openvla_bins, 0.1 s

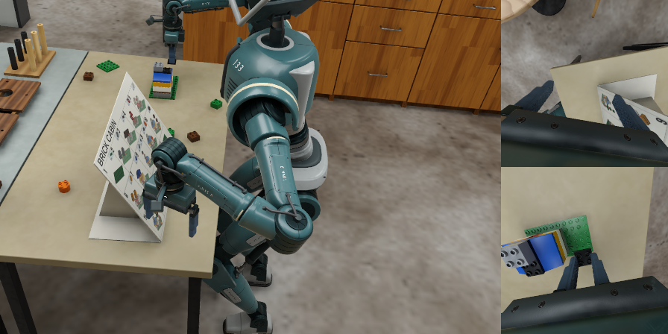R -297 -413 1912, -10 76 64, -2 -65 76, 24. L -192 133 1218, -9 76 64, -90 -34 27, 110. Base. Camera 1802, 10 -76 -64

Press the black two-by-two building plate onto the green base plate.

128 136 136 128 128 129 34 128 128 128 128 128 128 255 128 128 128
